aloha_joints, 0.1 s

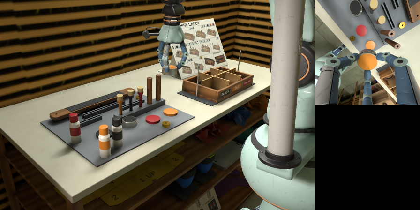R joints -5 9 115 0 48 69, 401 34 211, 1 1 -100, 44 -90 0, 47, tips 0 -31 147, 27 16 146, -28 16 146. Torso joints 271. Base. Camera -281 782 527, 64 -64 -43, -70 -71 2
[-0.081, 0.152, 2.005, -0.006, 0.837, 1.202, 0.33, 0.000, -0.031, 0.147, 0.027, 0.016, 0.146, -0.028, 0.016, 0.146, 0.271, 0.000, 0.000, 0.000]

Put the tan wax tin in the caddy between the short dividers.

[0.044, 0.145, 2.014, 0.002, 0.831, 1.160, 0.23, 0.000, -0.025, 0.145, 0.020, 0.011, 0.144, -0.020, 0.012, 0.144, 0.271, 0.000, 0.000, 0.000]
